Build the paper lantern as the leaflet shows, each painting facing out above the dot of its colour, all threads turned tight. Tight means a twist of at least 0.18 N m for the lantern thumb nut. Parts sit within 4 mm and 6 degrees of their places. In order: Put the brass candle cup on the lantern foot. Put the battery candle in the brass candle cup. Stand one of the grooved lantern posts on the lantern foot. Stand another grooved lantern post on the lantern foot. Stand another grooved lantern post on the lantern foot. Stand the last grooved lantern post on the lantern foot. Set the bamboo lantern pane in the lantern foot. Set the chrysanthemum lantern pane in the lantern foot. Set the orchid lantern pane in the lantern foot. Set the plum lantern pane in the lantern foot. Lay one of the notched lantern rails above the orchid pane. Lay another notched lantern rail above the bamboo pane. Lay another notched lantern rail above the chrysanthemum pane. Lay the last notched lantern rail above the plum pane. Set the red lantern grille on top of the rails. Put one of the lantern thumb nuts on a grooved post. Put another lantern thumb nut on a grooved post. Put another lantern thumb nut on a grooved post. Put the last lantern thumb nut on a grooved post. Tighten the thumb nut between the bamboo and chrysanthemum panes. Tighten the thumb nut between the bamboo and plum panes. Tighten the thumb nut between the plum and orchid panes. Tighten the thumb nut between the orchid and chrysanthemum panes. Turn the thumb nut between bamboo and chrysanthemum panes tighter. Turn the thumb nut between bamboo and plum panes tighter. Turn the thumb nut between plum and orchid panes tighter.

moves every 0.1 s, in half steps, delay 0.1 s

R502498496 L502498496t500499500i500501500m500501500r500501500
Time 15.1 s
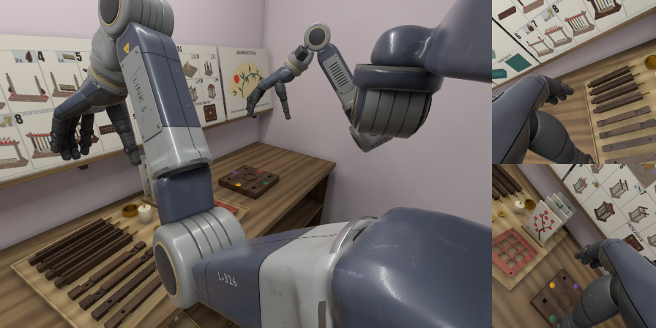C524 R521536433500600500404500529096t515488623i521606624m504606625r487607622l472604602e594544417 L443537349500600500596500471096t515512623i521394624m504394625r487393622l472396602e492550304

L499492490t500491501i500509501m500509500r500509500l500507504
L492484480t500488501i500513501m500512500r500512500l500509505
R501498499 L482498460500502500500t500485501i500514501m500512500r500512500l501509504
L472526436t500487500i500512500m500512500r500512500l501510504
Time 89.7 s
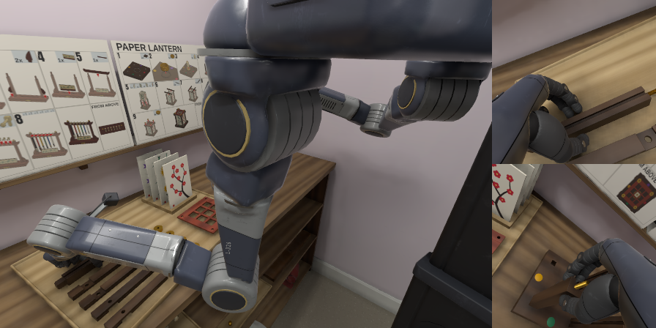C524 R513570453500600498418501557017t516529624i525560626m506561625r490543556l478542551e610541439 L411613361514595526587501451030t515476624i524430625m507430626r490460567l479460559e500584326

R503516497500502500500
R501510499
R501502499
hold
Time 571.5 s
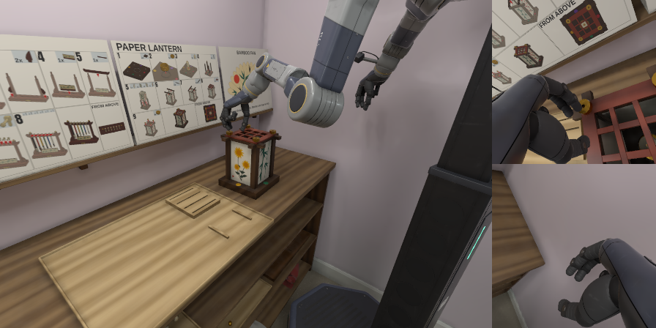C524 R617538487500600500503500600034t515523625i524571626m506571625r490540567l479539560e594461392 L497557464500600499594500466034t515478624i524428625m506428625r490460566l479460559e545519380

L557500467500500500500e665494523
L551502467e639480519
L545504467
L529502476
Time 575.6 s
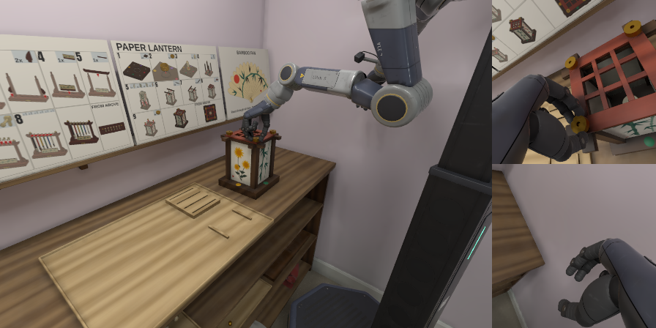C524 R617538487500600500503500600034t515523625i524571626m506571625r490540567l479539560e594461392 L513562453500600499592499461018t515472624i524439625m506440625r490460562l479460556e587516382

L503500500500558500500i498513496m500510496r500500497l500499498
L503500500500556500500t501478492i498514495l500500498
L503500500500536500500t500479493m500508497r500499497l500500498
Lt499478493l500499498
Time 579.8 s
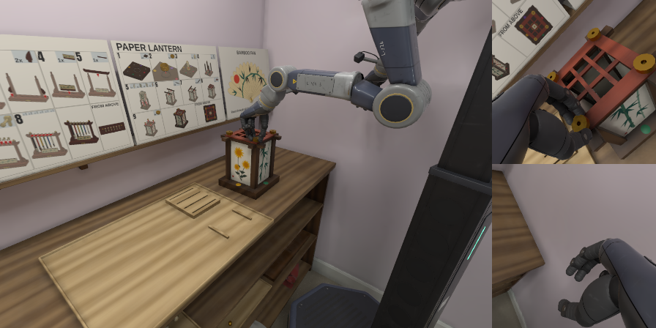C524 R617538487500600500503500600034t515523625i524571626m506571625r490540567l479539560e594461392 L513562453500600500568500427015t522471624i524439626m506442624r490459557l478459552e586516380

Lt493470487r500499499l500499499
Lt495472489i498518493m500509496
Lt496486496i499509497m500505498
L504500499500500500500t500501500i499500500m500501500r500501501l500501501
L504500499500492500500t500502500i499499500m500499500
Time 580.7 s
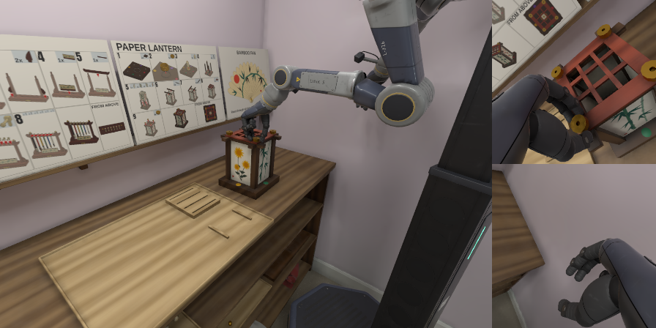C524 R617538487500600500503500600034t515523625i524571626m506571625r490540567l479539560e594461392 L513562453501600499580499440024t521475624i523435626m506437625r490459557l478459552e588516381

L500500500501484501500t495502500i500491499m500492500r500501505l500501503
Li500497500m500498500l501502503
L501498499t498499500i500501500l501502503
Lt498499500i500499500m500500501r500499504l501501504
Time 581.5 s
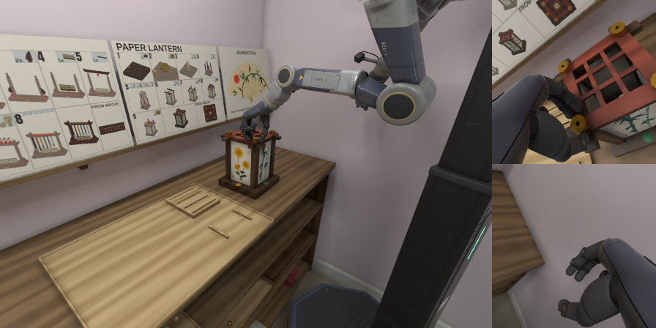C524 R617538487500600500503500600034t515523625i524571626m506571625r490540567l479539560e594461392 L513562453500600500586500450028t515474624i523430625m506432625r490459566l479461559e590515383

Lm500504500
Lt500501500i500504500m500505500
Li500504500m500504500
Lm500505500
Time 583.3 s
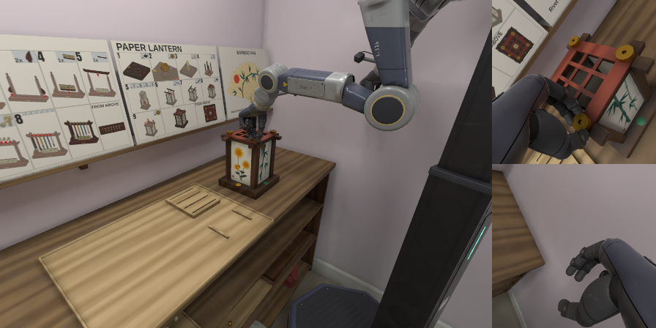C524 R617538486500600500503500600034t515523625i524571626m506571625r490540567l479539560e594461392 L512562453500600499541500409014t518470624i523437625m506444624r491459559l479460553e581518379

Lt499471488i498519493m499509496r499499498l500499498
Lt498471488r499499499
Lt497472488i499520492
L506500500r500498499
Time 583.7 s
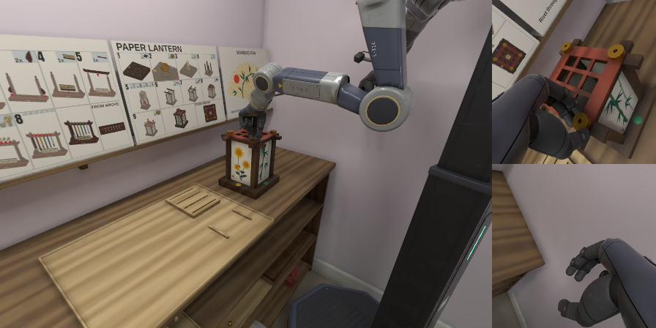C524 R617538487500600500503500600034t515523625i524571626m506571625r490540567l479539560e594461392 L513562453500600500534500406014t519469624i522436625m505445624r490458556l478458551e579518380

hold
Lt498473490i497519493m500508496
Lt498486496i498509497m500503498r500501500
L506500500499500501500t501500500i500499500m500499500
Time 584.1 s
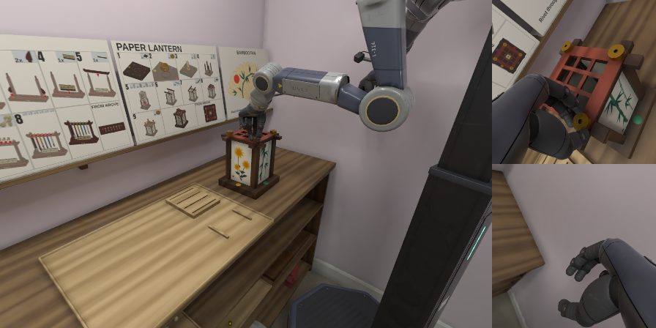C524 R617538487500600500503500600034t515523625i524571626m506571625r490540567l479539560e594461392 L513562453500600500535500406014t518470624i524436625m505445624r490457556l478458551e579519380

L506500500499492501500t500501500i500498500m500498500
L506500500500482500500t500502500i500497500m500497500
L506500500500460500500t500503500i500496500m500497500e532490503
L504500499500432500500t499508500i500492500m500487500r500501502l500501502
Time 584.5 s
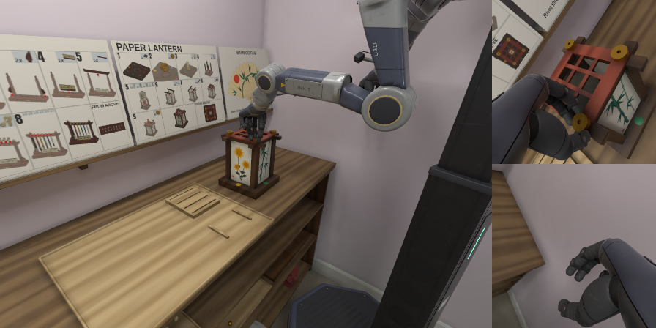C524 R617538487500600500503500600034t515523625i524571626m506571625r490540567l479539560e594461392 L513562453500600499544499410019t518472624i524434625m505441624r490458556l478458551e580518379

L504500499499416501500t498507500i500491500m501486500r500502506l500501503
L504500499499410501500t498503500i500492500m501488500l501503504e535488520
L500500500500422503500t498500500i500494500m501497501l501501505
L496498501501456504500r500500502l500500503
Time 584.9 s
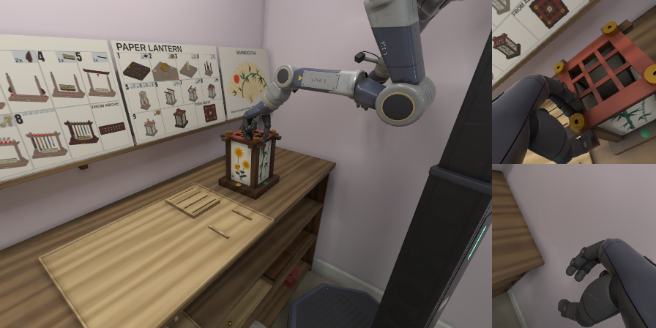C524 R618538487500600500503500600034t515523625i524571626m506571625r490540567l479539560e594460392 L514562453501600499590499456037t516478624i524425625m506427625r490460562l479461556e589515383

Lr500500502l500500503
L499498499500498500500t499500500i500502501m500501500r500500502
Li500505500r500500502
Li500505500r500500502l500500501
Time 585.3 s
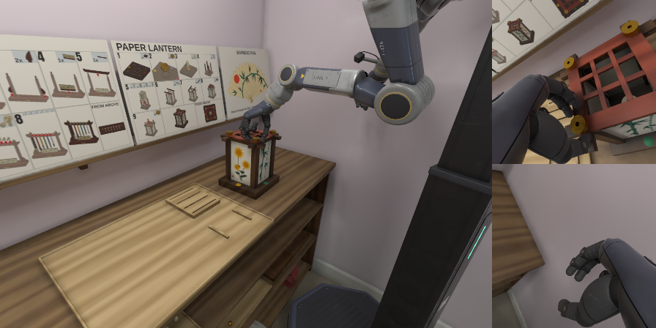C524 R617538487500600500503500600034t515523625i524571626m506571625r490540567l479539560e594460392 L513562453500600499592499461036t515478624i524424625m506429625r490460564l479461558e589515384

Lt500496500i500506500m500505500r500500502
Li500504500
Lt500496500i500505500m500505500
Lt500496500i500505500m500505500
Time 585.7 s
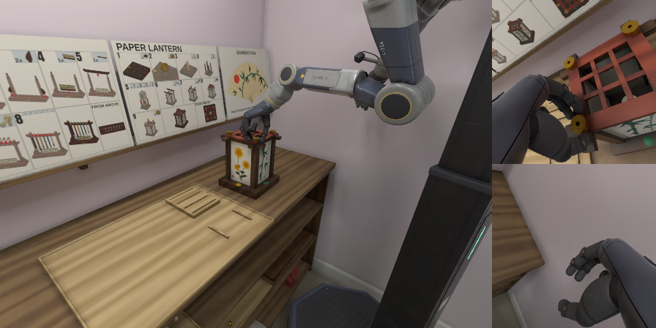C524 R617538487500600500503500600034t515523625i524571626m506571625r490540567l479539560e594460392 L513562453500600499592499461028t515475624i524431625m506433625r490460566l478461559e589515384

Lt500496500i500505500m500505500
Lt500499500i500505500m500505500
Lt500501500i500505500m500505500
Lt500497499i499501499m500501499
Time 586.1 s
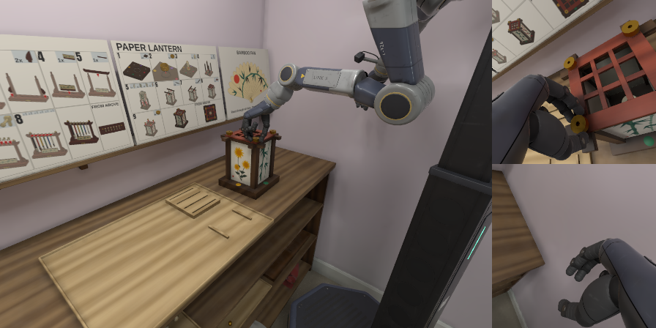C524 R617538487500600500503500600034t515523625i524571626m506571625r490540567l479539560e594460392 L513562453500600499592500461020t515473625i524437626m506439626r490460566l478461559e589515384

Lt501484496i498506498m500506497r500500498l501500499
Lt503472490i498511495m499511494r500500497l501500497
L503498497500502500500t503468487i498515494m499514493r500500497
L501498499501508501500r500500497l501500497
L501498499500524500500t503470488i497516495r500500497
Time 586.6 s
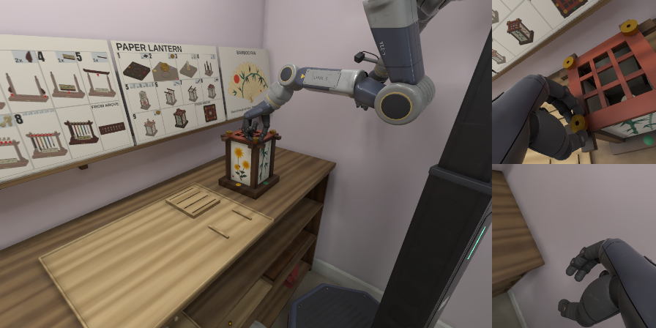C524 R617538487500600500503500600034t515523625i524571626m506571625r490540567l479539560e594460392 L513562453500600500591500459016t515469624i524437625m506440624r490460563l479461556e589515383

L501500499499554499500r500500497l500499498
L501500499500576500500r500500497l500500498
L501500499500584500500
L501498501500572500500t495471488i498518494m500511495r500499497l500499498
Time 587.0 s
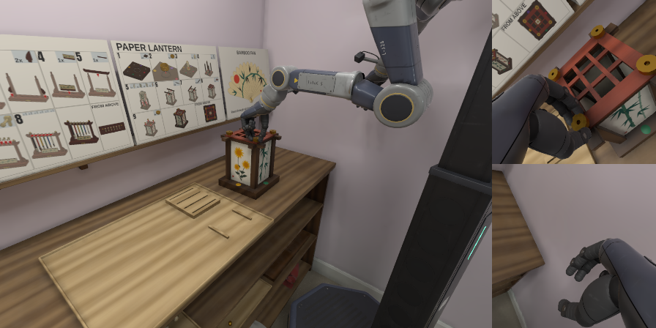C524 R617538486500600500503500600034t515523625i524571626m506571625r490540567l479539560e594461392 L513562452500600499561499421014t524469624i523436626m505443624r490460559l479461554e584517379

L504498502501540499500
L506498503501514499500t488472488i498519493m500507496
Lt487471488r499499499l500499499
L506500500
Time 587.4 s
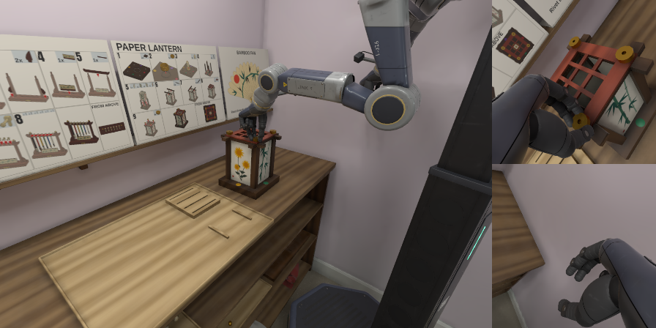C524 R617538487500600500503500600034t515523625i524571626m506571625r490540567l479539560e594461392 L513562453500600500546500411013t525468624i522436626m505445623r490459557l479459552e581518379

Lt486471487r500499499l500499499
Lt496483494i500511496m500504498
L503500500499500501500t499497499i500502499m500501499r500501500l500501500
L503500500499496501500t500501500i500499500m500499500r500501501l500501501
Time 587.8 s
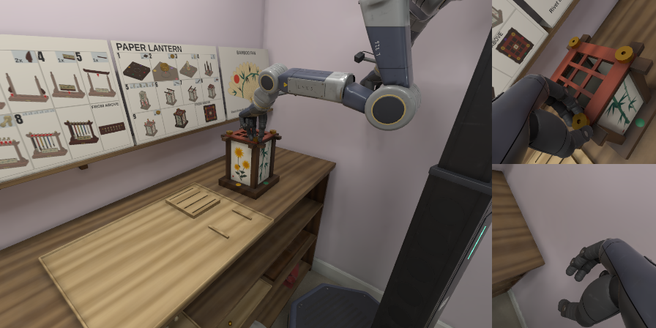C524 R617538487500600500503500600034t515523625i524571626m506571625r490540567l479539560e594460392 L513562453500600500546500411014t525469624i523436625m505444624r490458556l478458551e581518379

L506498500500486500500t499503500i499498500m500498500
L506500500500470500500t499503500i499496500m500496500e521494505
L506500500500448500500t498506500i500494500m500491500r500500501l501500501
L503500500499432501500t494506500i501491500m501486501r500501503l500500502
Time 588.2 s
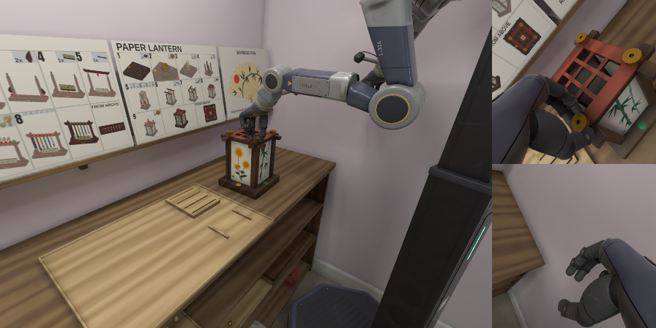C524 R617538487500600500503500600034t515523625i524571626m506571625r490540567l479539560e594461392 L513562453500600500561499420020t525472624i522433625m504440624r490459557l478459552e584517379

L503498500499426501500t493505500i501492500m501486501r500500506l501501505
L500498500500436503500t493502500i501493500m502494501r500500505e515496522
L499498499501464501500i501497500m501500500r500501503l500500503
Li501503500m501502500r500500502l500500502
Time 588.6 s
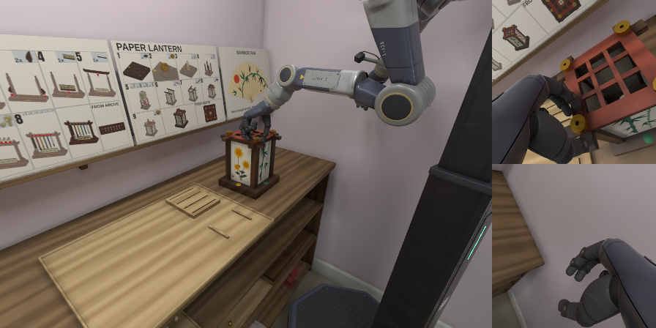C524 R618538487500600500503500600034t515523625i524571626m506571625r490540567l479539560e594461392 L513562453500600499590500457037t517478624i523424625m506427625r490460563l479460557e589515382

Lt499500500i500505500r500500502l500501502
hold
Lr500500502
Lt499500500l500500501
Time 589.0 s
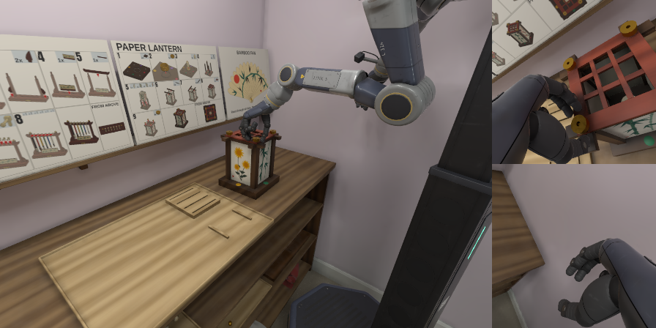C524 R617538487500600500503500600034t515523625i524571626m506571625r490540567l479539560e594461392 L513562453500600500591500459034t516478624i524428625m507428625r490460565l478461559e589515383

L503500500
hold
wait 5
Lt500499500i500502500m500502500
Lt500496500i500504500m500504500
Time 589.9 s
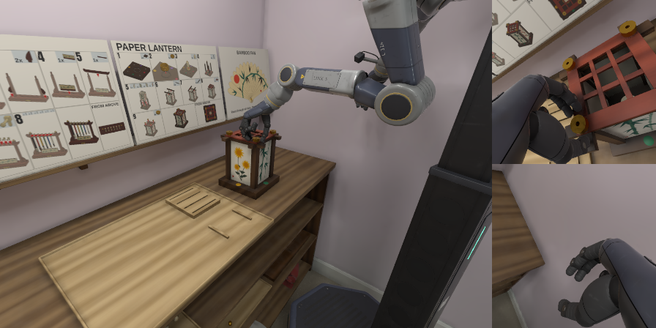C524 R617538487500600500503500600034t515523625i524571626m506571625r490540567l479539560e594461392 L513562453500600500591500459034t515478624i524428625m507428625r490460566l478461560e589515383

Li500504500
Li500504500m500504500
Lt500497500i500504500m500504500
Li500504500m500504500
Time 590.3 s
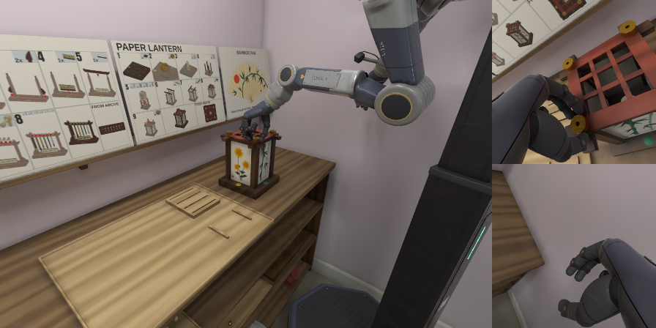C524 R617538487500600500503500600034t515523625i524571626m506571625r490540567l479539560e594461392 L513562453500600500591500459026t515474624i524433625m507433625r490460566l478461560e589515383

Lt500497500i500504500m500504500
Lt500501500i500504500m500504500
Li500499500m500504500
Li500499500m500504500
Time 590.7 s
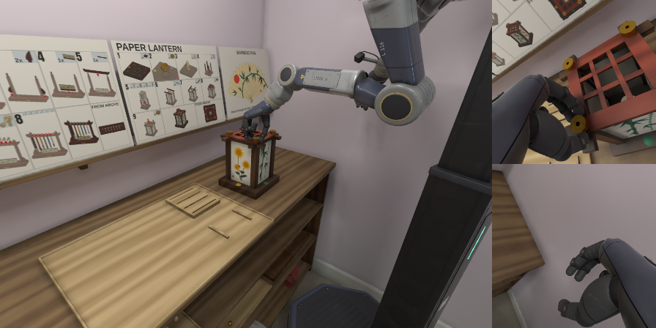C524 R617538487500600500503500600034t515523625i524571626m506571625r490540567l479539560e594461392 L513562453500600500591500459021t515474624i524437626m507439625r490460566l478461560e589515383

Li500501500m500499500
Lt501491499i499506499m499503499r500500499l501500499
L504500499t501484496i499509498m499506497r500500497l501500497
Lt501484496
Lt501483495i499510497m500507497r500500497l501500497
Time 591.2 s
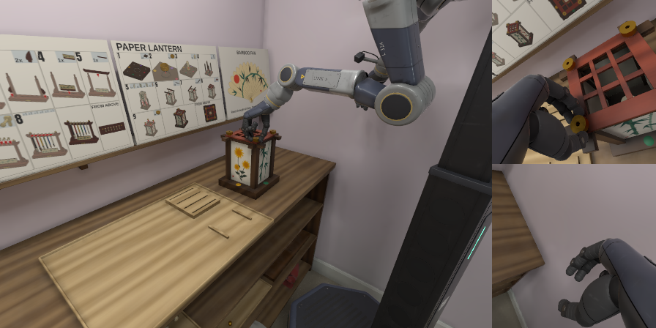C524 R617538487500600500503500600034t515523625i524571626m506571625r490540567l479539560e594461392 L513562453500600500591500459017t515471624i524437626m506440625r490460564l479461558e589515383

L503500500500504500500t502480493i498512496m500509496r500500497l501500497
L503500500500512500500t502479493r500500497
L504500499499538499500t502476491i498514495m500510495r500500497l500500498
L504502499499570499500t502474490i498516494m499511495r500500497l500500498
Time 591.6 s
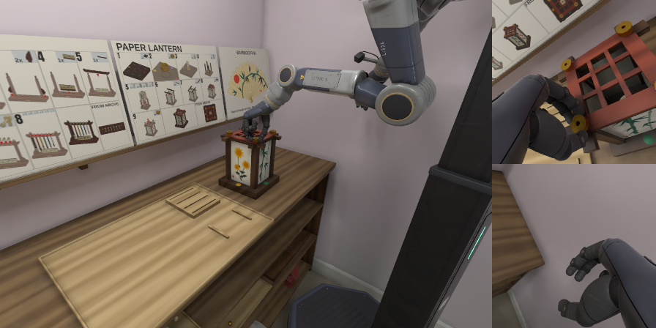C524 R617538487500600500503500600034t515523625i524571626m506571625r490540567l479539560e594461392 L513562453500600500588500452016t516470624i523437626m506441624r491460561l480461555e589515383

L504502499499584499500t501472488i497517493m499512494
L504500502500584500500t498472489r499499498l500499498
L504500502501558499500t495473489i497518493m500509495
L507500502501524499500t491473489m501507496
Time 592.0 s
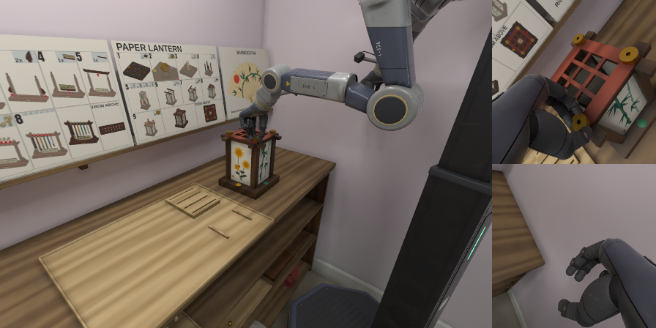C524 R617538486500600500503500600034t515523625i524571626m506571625r490540567l479539560e594461392 L513562453500600500548500412013t525469623i522436625m505445623r490460558l479460552e583517379

Lt489474489m501506497r500499499l500499499
hold
Lt487474489r500499499l500499499
L503498500500500500500
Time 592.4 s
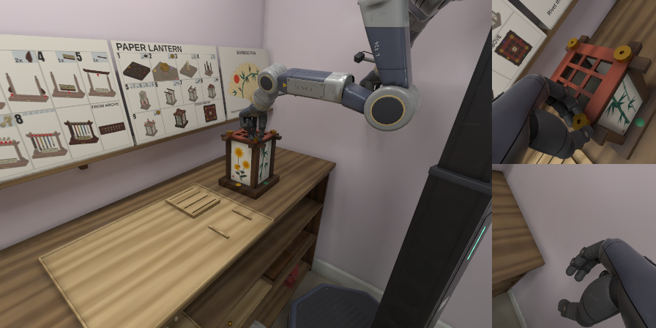C524 R617538487500600500503500600034t515523625i524571626m506571625r490540567l479539560e594461392 L513562453500600500544500410013t525469623i523436625m505445623r490459557l478459551e581518379

Lt485474488m500506497r500498499
hold
Lt484473488
Lt487475490i498518494
L503500500t495488497i499509498m501503499
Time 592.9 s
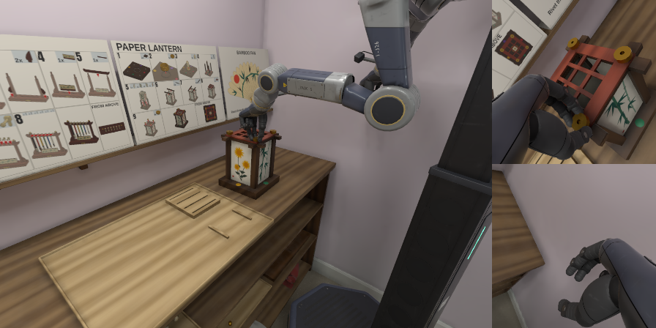C524 R617538487500600500503500600034t515523625i524571626m506571625r490540567l479539560e594461392 L513562453500600500545500411013t523469623i523436625m505444623r490457556l478459551e581518379

L506500500t501500500i499500500m500501500
L506500500497494500500t500501500i500498500m500499500
L506502500497484500500t499502500i500497500m500497500
L507502499499462499500t499503500i500496500m500496500
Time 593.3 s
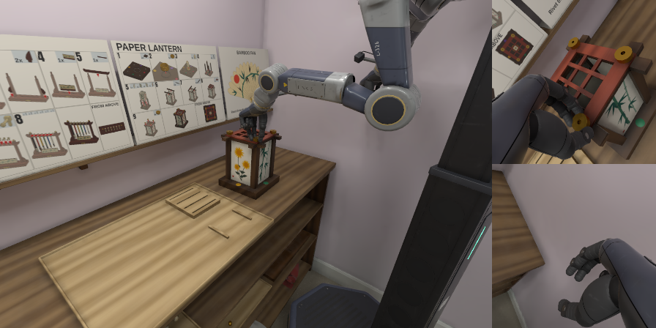C524 R617538487500600500503500600034t515523625i524571626m506571625r490540567l479539560e594461392 L513562453500600500547500411016t525471624i523435626m505444624r490457556l478459551e581518379

L507502499500434500500t496507500i500492500m500487501r500502502l500501501
L507502502499420501500t494506501i500491500m501485501r500501504l500501503
L504500502499416501500t494504501i501492500m502486501r500503505l501502506e513496518
L497500500500436503500t495501500i501493500m501495500r500501506
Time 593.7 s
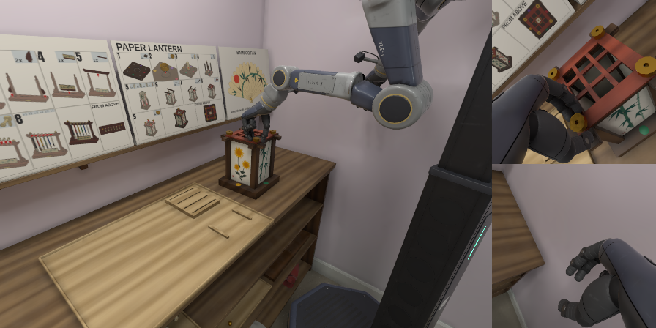C524 R617538487500600500503500600034t515523625i524571626m506571625r490540567l479539560e594461392 L514562453501600499579499438031t521477624i523430625m505432625r490459558l478459552e586516379

L496500498500470503500t497500500m501501500l500500503
Li500500501m500503500r500499503l500500503
Lt499500500i500501500r500500502l500500502
Li500499500r500500502l500500502
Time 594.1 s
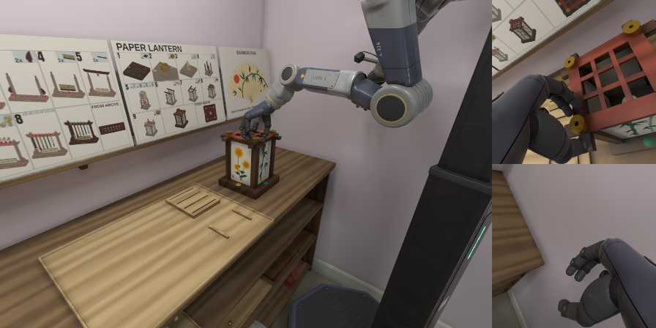C524 R617538487500600500503500600034t515523625i524571626m506571625r490540567l479539560e594460392 L513562453500600499593500464037t516478624i524424625m506428625r490460564l478460557e586516381

Lt499495500i500505500m500504500l500500501
Li500504500
Li500505500m500504500
Lt500496500i500505500m500504500
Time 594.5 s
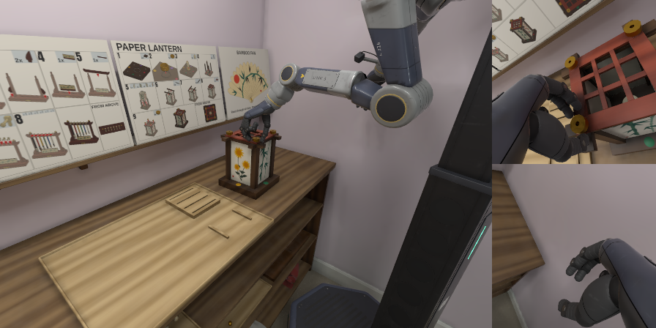C524 R617538487500600500503500600034t515523625i524571626m506571625r490540567l479539560e594461392 L513562453500600499593500464030t515474624i524427625m506431625r490460566l478461559e586516381

Lt500496500i500505500m500504500
Lt500501500i500505500m500505500
Li500506500m500505500
Li500505500m500505500
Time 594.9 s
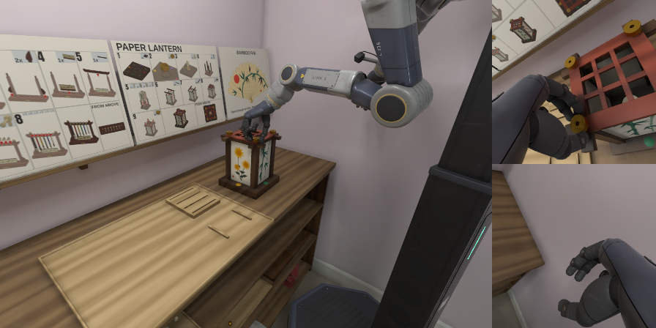C524 R617538487500600500503500600034t515523625i524571626m506571625r490540567l479539560e594461392 L513562453500600499593500463023t515472625i524432625m506436625r490460566l478461559e586516381

Li500506500m500502500
Li499506500m500499500
L504500499i499506500
hold
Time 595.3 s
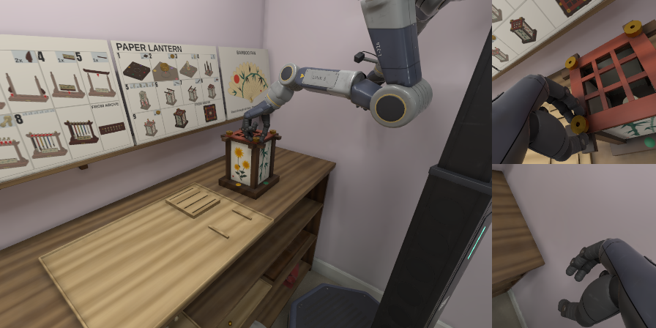C524 R617538487500600500503500600034t515523625i524571626m506571625r490540567l479539560e594461392 L513562453500600499593500463021t515474625i524437626m506439625r490460566l478461559e586516381

Lt501486497i499508497m500507498r500500499l501500499
Lt503474492i498513495m499513495r500500497l501500497
Lt504468487i497517492m499515492
Li497517493m499514493r500500497l500500497
